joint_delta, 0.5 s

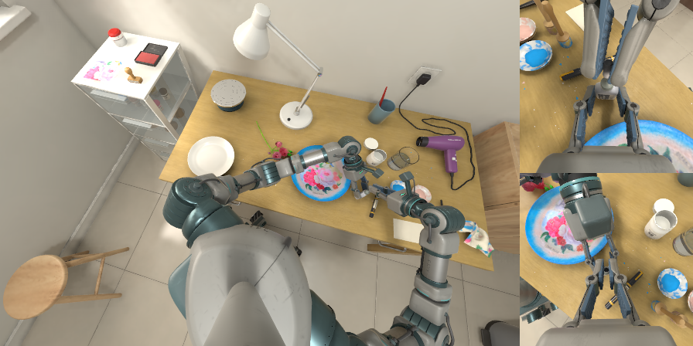R joints 49 40 -33 110 -106 80 -19, 537 -140 73, 28 58 -76, 90 -43 1, 7. L joints 51 -3 -33 71 -116 87 121, 539 -127 -6, -13 -73 -67, -99 17 0, 36. Torso joints 262. Base. Camera 102 36 738, 26 25 -93, 69 -72 0

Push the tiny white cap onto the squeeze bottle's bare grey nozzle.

R504500500502502504504493 L500500499500499500500496 B500500500
